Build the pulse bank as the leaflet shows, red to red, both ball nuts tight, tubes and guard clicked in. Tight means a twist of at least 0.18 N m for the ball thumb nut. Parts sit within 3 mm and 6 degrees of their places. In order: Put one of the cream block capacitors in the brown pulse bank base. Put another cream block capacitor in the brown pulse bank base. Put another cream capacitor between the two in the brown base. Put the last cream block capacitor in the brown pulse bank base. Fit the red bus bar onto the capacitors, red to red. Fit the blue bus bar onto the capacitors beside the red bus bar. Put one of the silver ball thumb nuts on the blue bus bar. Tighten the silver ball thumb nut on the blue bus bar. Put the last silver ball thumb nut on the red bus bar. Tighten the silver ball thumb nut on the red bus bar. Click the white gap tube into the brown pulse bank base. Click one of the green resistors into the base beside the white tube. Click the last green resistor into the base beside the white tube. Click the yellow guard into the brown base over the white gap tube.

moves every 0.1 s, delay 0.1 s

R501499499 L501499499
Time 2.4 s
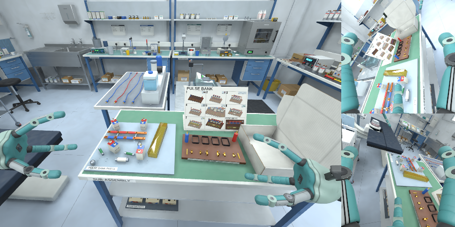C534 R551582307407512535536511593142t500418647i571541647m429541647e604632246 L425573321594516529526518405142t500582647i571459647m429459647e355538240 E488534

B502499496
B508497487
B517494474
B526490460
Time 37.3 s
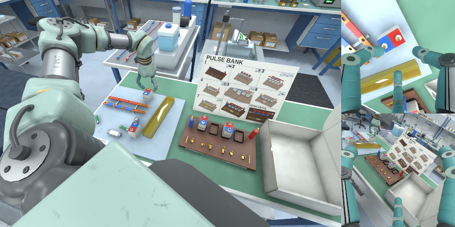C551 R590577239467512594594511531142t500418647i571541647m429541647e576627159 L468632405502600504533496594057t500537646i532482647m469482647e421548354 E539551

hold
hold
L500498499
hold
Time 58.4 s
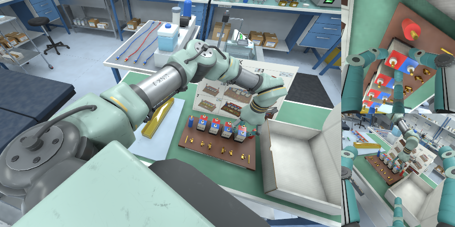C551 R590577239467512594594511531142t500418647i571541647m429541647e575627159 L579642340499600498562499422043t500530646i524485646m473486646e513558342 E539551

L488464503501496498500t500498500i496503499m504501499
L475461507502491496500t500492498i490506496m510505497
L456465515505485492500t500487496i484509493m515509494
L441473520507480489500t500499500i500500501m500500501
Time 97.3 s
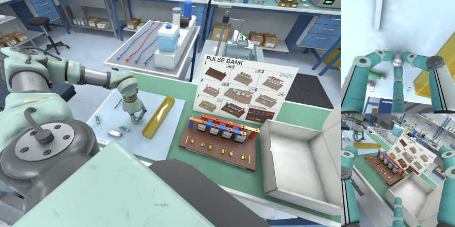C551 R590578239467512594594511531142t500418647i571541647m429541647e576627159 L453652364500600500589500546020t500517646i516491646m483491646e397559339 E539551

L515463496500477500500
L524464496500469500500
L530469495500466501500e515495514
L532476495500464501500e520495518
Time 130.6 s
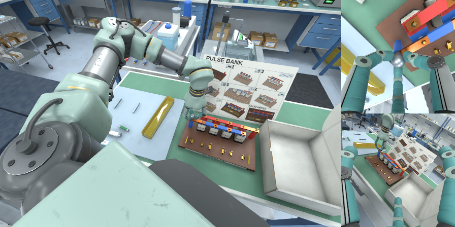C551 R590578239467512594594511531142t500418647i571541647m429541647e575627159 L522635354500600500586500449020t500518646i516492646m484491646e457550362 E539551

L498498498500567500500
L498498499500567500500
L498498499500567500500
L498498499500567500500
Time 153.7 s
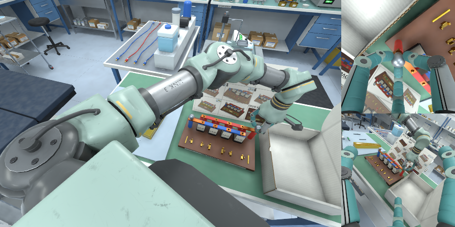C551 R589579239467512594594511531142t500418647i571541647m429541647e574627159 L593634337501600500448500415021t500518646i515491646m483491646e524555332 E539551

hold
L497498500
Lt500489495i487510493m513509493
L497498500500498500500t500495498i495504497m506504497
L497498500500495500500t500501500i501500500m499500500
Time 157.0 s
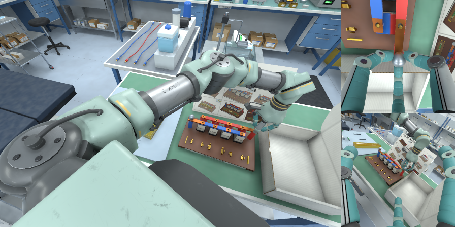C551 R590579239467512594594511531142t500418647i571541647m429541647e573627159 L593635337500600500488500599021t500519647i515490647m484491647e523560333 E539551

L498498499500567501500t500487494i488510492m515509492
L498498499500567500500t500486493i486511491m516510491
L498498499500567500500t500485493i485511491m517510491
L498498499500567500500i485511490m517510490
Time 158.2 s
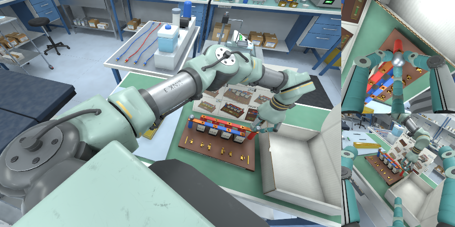C551 R590579239467512594594511531142t500418647i571541647m429541647e573627159 L593635337500600500568500427020t500519647i515490646m485491646e524556332 E539551

L498498499500567501500i484512490m515511491
L498498499500567501500
L498498498501567500500
L498498498500565500500
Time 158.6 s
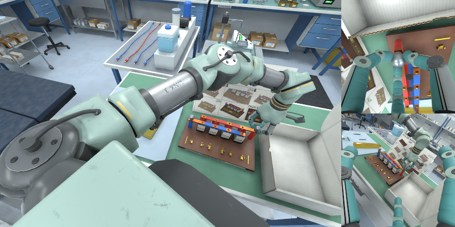C551 R590579239467512594594511531142t500418647i571541647m429541647e573627159 L593635337500600500492500400020t500519646i515490646m485491646e524556331 E539551

L498498499500548500500
L498498499500526500500
hold
hold
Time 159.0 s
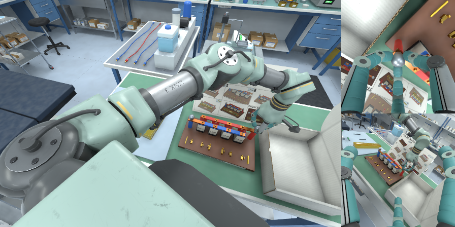C551 R589579239467512594594511531142t500418647i571541647m429541647e573627159 L593635337500600500442500418020t500519646i515490646m485491646e525555331 E539551

hold
L497498499500498500500t500491496i490508494m510507495
L497498499500493500500t500498499i498501499m502501499
L498498499500474500500t500501500i501499500m499500500
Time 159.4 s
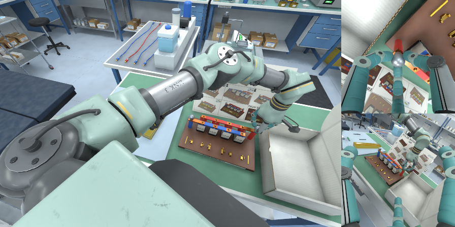C551 R589579239467512594594511531142t500418647i571541647m429541647e573627159 L593635337500600500443500418021t500519646i516490646m485490646e525555331 E539551

L498498499500454500500t500503500i502499500m498499500
L498498499500439499500t500504500i503499500m497500500e500507500
L498499499500435499500t500504500i504498500m496499500
L498499500500434499500t500503500m495499499
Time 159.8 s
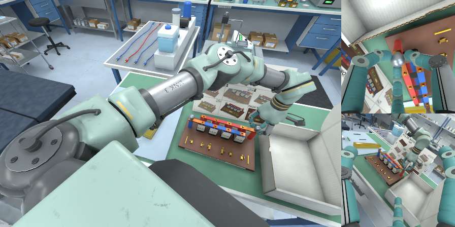C551 R590579239467512594594511531142t500418647i571541647m429541647e573627159 L593635337500600500496500400028t500522647i519489647m482488647e525555331 E539551

L498499500500434500500i502499500m497499500
L498498500500433500500t500501500
L498499499500433499500i501500500
L498498500500433499500
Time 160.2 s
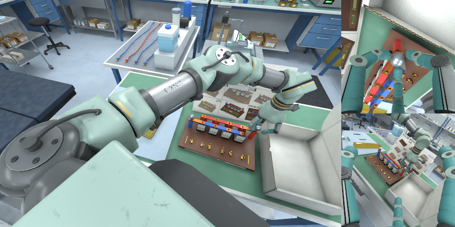C551 R590579239467512594594511531142t500418647i571541647m429541647e574627159 L593634337500600500571500429034t500525647i521487647m478487647e524556331 E539551

L497499500500433499500
L498498500500433499500
L498499500500434499500
L498498500500434500500
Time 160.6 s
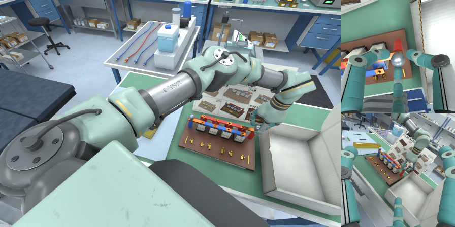C551 R590579239467512594594511531142t500418647i571541647m429541647e574627159 L593634337500600500600500505034t500525647i522487647m478487647e524557332 E539551

L498499499499434500500
L498498499500433500500
L498499499500433499500
L498499500500433499500
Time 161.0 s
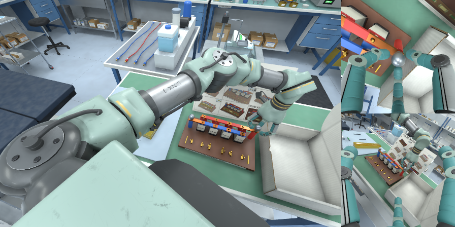C551 R590579239467512594594511531142t500418647i571541647m429541647e574627159 L593634337500600500564500577034t500525647i522487647m478487647e524558332 E539551

L498499500500433499500t500496500i496502500m504502500
L498498499500434500500t500495500i496503500m505503500
L498498499500434500500t500495500i496503500
L498498499500434499500t500495500i496503500m505503500
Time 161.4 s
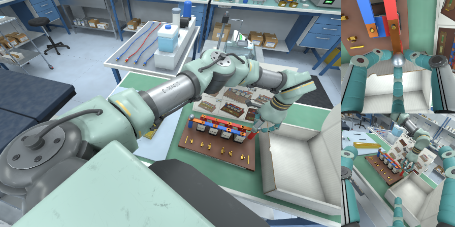C551 R590579239467512594594511531142t500418647i571541647m429541647e574627159 L593634337500600500486500599027t500521647i519489647m482489647e523559332 E539551

L498499499500441499500t500499500i495502500m505503500
L498499500500479500500i495502500m500501500
L498499499500523500500t500495498i495502498m505504497
L498499500500555500500t500489496i489505494m512508493
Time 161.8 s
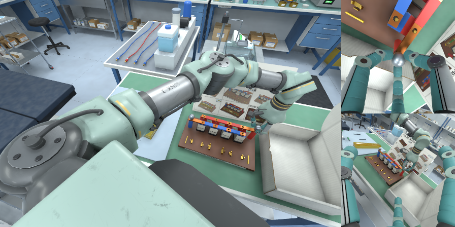C551 R590579239467512594594511531142t500418647i571541647m429541647e574627159 L593634337500600500439500579024t500520647i517491648m483490648e523560333 E539551

L498499500500565500500t500488495i488507493m515508492
L498499500500567501500
L498498499500567500500t500488494i488509492m517508491
L498498499500567500500
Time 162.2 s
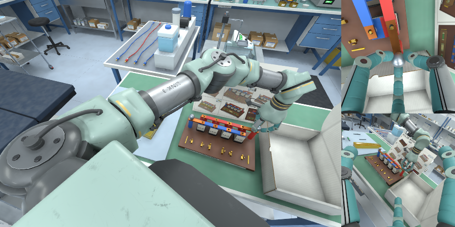C551 R590579239467512594594511531142t500418647i571541647m429541647e574627159 L593635337500600500513500599021t500518647i515491646m483491647e523559332 E539551

L498498499500567500500t500487494i485509491m518509490
L498498499501567500500
L498498499501567500500t500486493i484510490m519510489
L498498499500567500500
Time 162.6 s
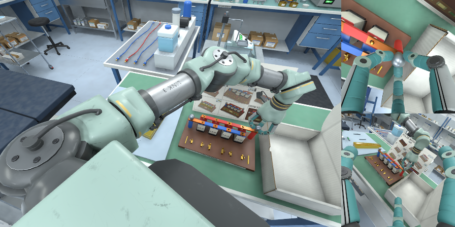C551 R590579239467512594594511531142t500418647i571541647m429541647e574627159 L592635337500600500582499557021t500518646i516491646m484491646e524558332 E539551

L498498499500567501500m519510490
L498498499500567501500
L498498499500567500500t500488495i486508493m516508492
L498498499500567500500t500487494i483509491m517509491
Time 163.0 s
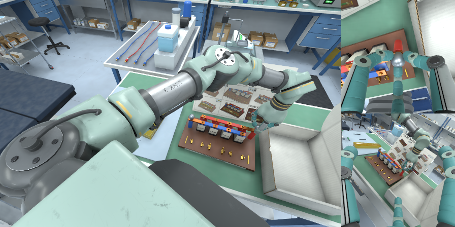C551 R590579239467512594594511531142t500418647i571541647m429541647e573627159 L592635337500600500597500477021t500518646i516492646m484490646e524557332 E539551

L498498499500567500500t500486494i482509490m518510490
L498498499500567500500
L498498499500567500500
L497498499501568500500
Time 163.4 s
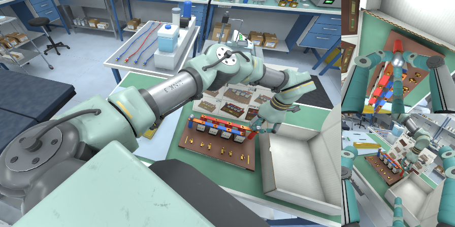C551 R589579239467512594594511531142t500418647i571541647m429541647e574627159 L593635337500600500548500413021t500518646i516491646m484490646e524556331 E539551

L497498499501568500500
L498498499500567500500
L498498499500563501500
L498498499500544500500
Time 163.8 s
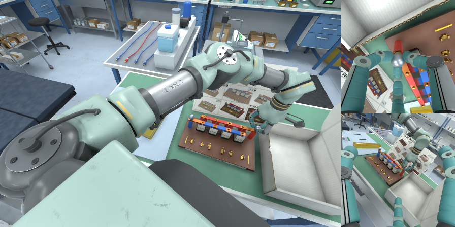C551 R589579239467512594594511531142t500418647i571541647m429541647e573627159 L593635337500600500467500405021t500517646i516491646m484490647e524555331 E539551

hold
L498498500500506500500
hold
hold
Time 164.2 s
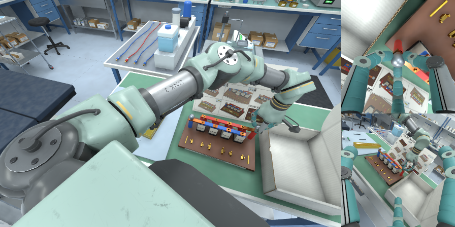C551 R590579239467512594594511531142t500418647i571541647m429541647e574627159 L593635337500600500442500419021t500518646i516491646m484490647e525555331 E539551

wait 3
L497498500
L496498500
hold
L496498500t500487494i483511490m520510489
hold
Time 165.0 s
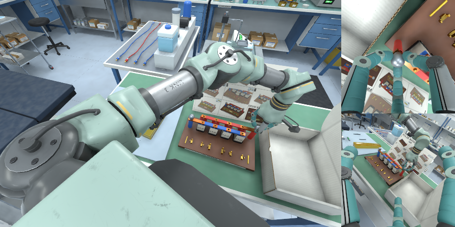C551 R589579239467512594594511531142t500418647i571541647m429541647e573627159 L592635337500600500442500419021t500517646i516491646m484490647e524555331 E539551

hold
L496498500500498500500t500493497i490506495m511506495
L496498499500493500500t500499500i498500500m501501500
L497498499500474500500t500501500i500499500m498500500
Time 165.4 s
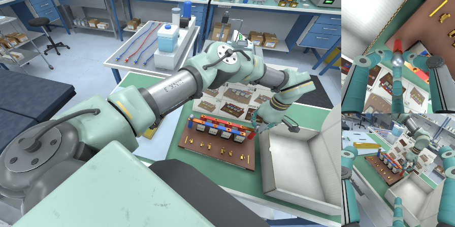C551 R589579239467512594594511531142t500418647i571541647m429541647e573627159 L592635337500600500442500418021t500517646i517491646m485489647e524555332 E539551

L497498500500454500500t500503500i501499500m497500500
L497498500500439499500t500504499i501498499m496499499
L497499500500435499500t500505500i502497499m495498500
L498499500500434499500t500504500i502497499m496499500e499507500
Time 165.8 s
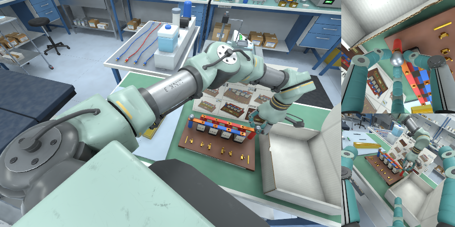C551 R589579239467512594594511531142t500418647i571541647m429541647e574627159 L592634337500600500485500401027t500520646i520490647m482488647e524555332 E539551

L498499500500433500500i502498499
L498498500500433500500i501499500
L498498499500433499500t500501500
L498499499500434499500
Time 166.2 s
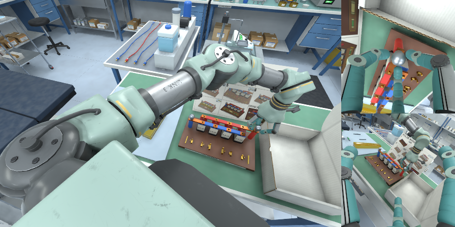C551 R590579239467512594594511531142t500418647i571541647m429541647e574627159 L592634337500600500563500422034t500524646i522487646m479487647e524556332 E539551

L498499499500434499500i499501500
L498499499500433499500
L498498500500433499500
L498498500500433499500
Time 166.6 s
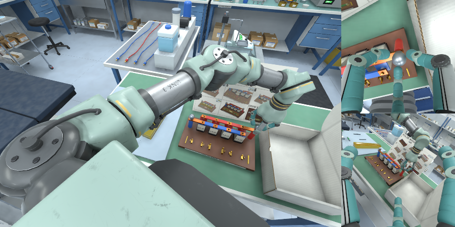C551 R590579239467512594594511531142t500418647i571541647m429541647e574627159 L592635337500600500600500494034t500525646i522487646m478487647e523557333 E539551

L498498499499434500500
L498499499499434500500
L499499499500434500500
L498499500500433499500
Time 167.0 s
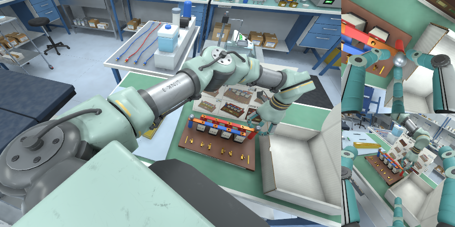C551 R590579239467512594594511531142t500418647i571541647m429541647e574627159 L592634337500600500572500570034t500525646i521488646m478487647e523558333 E539551

L498498499500433499500t500496500i497502500m504502500
L498498500500433499500t500495500m505503500
L498499499500434500500i496502500
L498499500500434500500t500495500i496502500m501501499
